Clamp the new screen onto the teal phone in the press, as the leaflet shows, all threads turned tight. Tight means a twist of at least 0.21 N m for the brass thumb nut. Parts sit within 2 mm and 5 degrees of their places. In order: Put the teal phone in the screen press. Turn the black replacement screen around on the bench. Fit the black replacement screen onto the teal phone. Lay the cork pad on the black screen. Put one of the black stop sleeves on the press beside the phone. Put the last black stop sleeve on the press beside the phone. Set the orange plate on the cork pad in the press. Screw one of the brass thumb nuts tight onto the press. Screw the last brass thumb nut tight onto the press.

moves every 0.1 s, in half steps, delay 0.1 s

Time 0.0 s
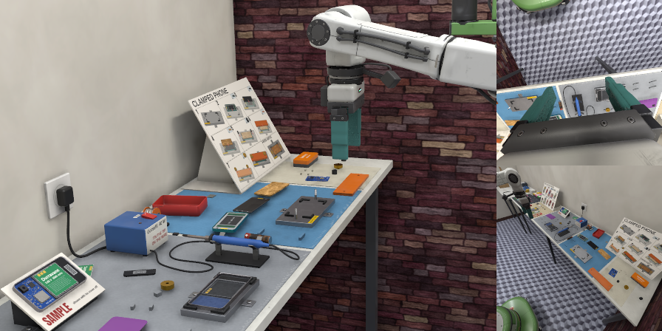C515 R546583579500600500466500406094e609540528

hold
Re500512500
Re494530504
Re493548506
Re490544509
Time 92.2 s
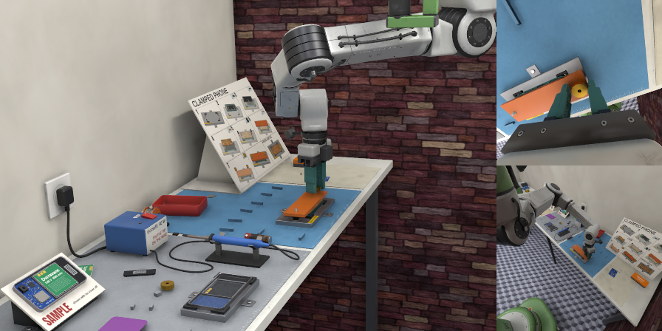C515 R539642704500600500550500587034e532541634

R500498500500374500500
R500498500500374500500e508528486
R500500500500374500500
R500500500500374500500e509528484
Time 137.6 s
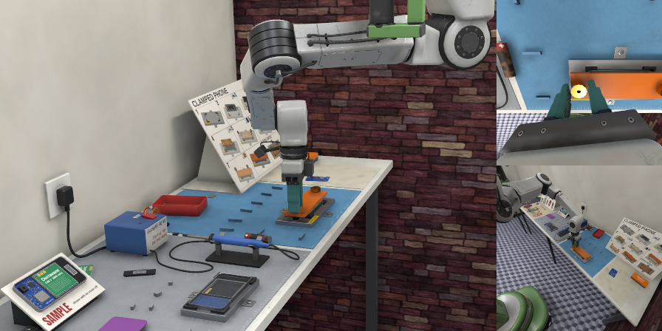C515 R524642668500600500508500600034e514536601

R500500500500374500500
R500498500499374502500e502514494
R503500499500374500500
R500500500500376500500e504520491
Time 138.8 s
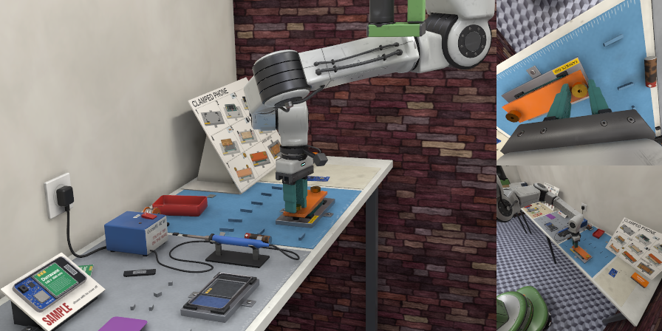C515 R525642668500600500440500420034e517549593

R501498498500376500500
R501498498500376500500e512532487
R500500500500374500500
R500500500500378500500e513536490
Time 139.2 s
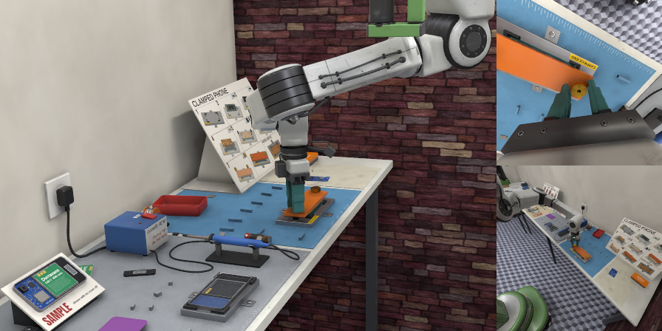C515 R525642667500600500535500406034e519556589

R500500500500396500500
R502498501500420500466
R500500500500454500500
R500500500500482500500
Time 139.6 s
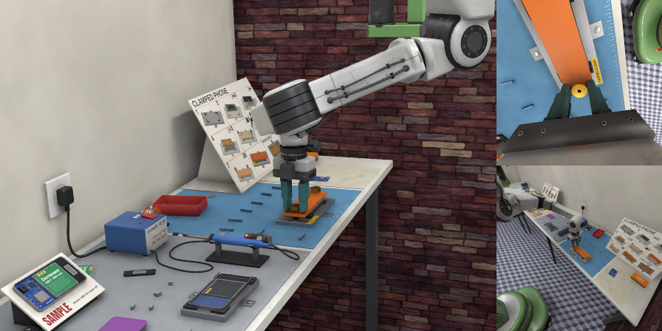C515 R525642667500600500589500455034e522563587

hold
hold
hold
R500500500500506500500
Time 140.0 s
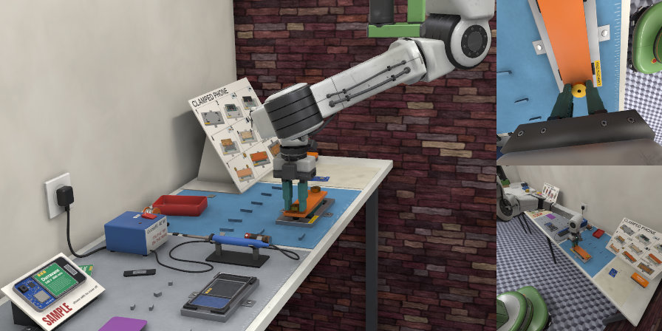C515 R525642667500600500593500462027e522564587

R500500500500534500500e493482508
R500500500500570500500
R500500500500600500500e486464514
R500500500500616500500
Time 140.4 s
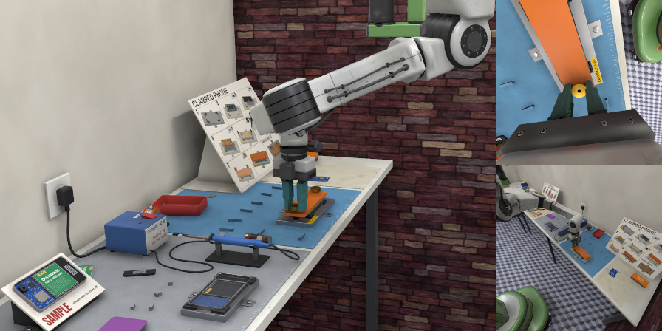C515 R524642667500600500581500441026e521561588

R502500501500622500500e485460515
R502500501500624500500
R500500500500626500500e488462514
R500500500500626500500
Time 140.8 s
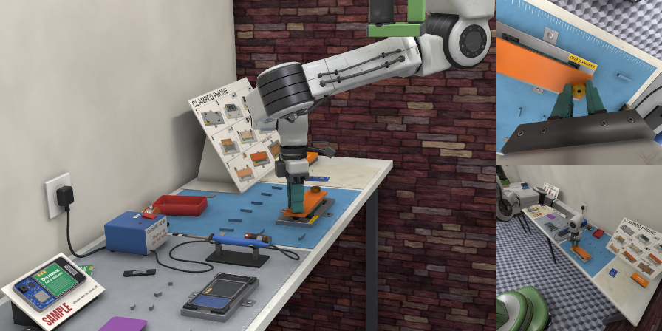C515 R524642667500600500509500400026e518554591

R500500500500626500500e490466513
R500500500500626500500
R500500500500626500500e493472512
R500500500500626500500
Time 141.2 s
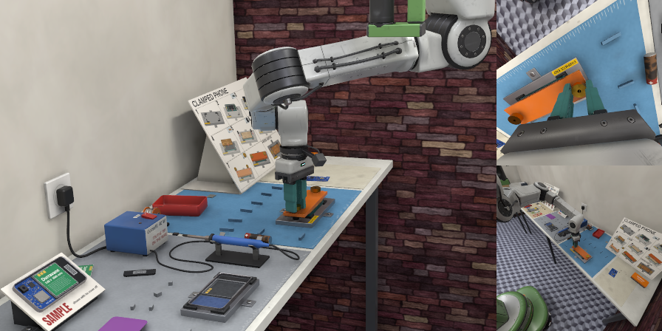C515 R524642667500600500428500431026e516547594

R500500500500626500500e495476513
R500500500500626500500
R500500500500626500500e496478516
R500500500500626500500
